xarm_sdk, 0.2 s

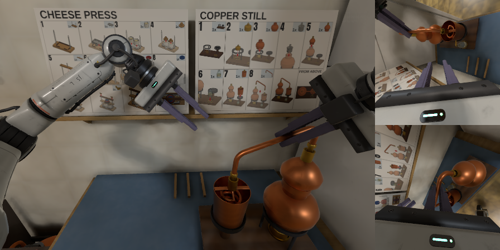R 537 79 1194, 33 56 -76, -36 -67 -65, 11. L 504 291 1191, 46 -57 -68, -52 45 -73, 35. Base. Head 37 26. Camera 143 55 1389, 71 54 -44, 60 -80 0
right.set_servo_cartesian([536.6, 78.7, 1194.4, -139.4, -1.1, -29.6])
right.set_gripper_position(74)
left.set_servo_cartesian([504.2, 290.8, 1191.3, -132.9, -5.2, -136.5])
left.set_gripper_position(234)
base.move(0.0, 0.0, 0.0)
head.move(37.2, 26.4)

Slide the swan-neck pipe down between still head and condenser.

right.set_servo_cartesian([536.6, 78.7, 1189.5, -139.4, -1.0, -29.6])
right.set_gripper_position(3)
left.set_servo_cartesian([504.3, 291.0, 1191.3, -132.9, -5.2, -136.5])
